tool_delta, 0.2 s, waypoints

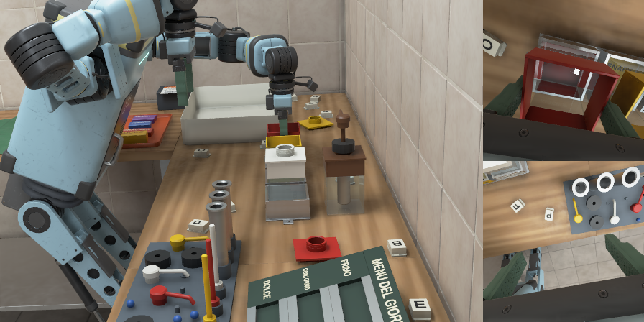R -138 337 1406, 0 100 0, -2 0 -100, 110. L 82 562 1786, -1 100 -1, -4 -1 -100, 91. Base. Camera 684, -2 33 94, 100 6 0

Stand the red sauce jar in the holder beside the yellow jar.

R500500500 L500500502500500500514 B500500500
